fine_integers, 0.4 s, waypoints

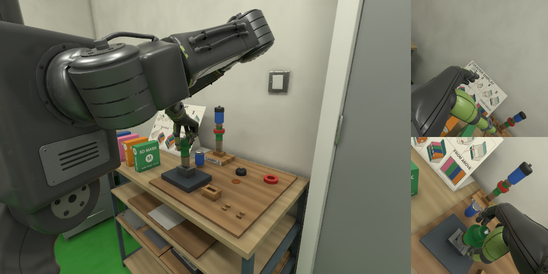R 464 -77 966, 0 0 -100, 100 -7 0, 56, tips 15 11 124, 24 83 126, 6 83 125, -10 40 66, -22 39 59. L 429 299 1220, 53 -81 -25, -84 -54 -3, 96, tips 15 12 123, 21 -106 124, 4 -106 125, -13 -107 122, -28 -104 102. Base. Camera -175 -440 1213, 88 38 -29, 39 -92 -1
46363,-7703,96639,22942,21442,79,5625,1503,1139,12420,2430,8278,12555,603,8251,12528,-1003,3981,6555,-2175,3943,5918,42916,29895,121955,18478,-10314,14535,9600,1501,1197,12309,2111,-10565,12424,397,-10619,12530,-1256,-10691,12154,-2815,-10437,10222,0,0,0

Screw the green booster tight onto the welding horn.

46283,-7837,96564,13460,28318,-5,4231,1510,1859,12424,2359,7422,12558,601,7399,12533,-1003,3982,6514,-2157,3945,5924,42937,29872,121955,18489,-10324,14539,9600,1499,1195,12310,2112,-10562,12425,397,-10616,12531,-1257,-10692,12153,-2815,-10435,10223,-2,6,0
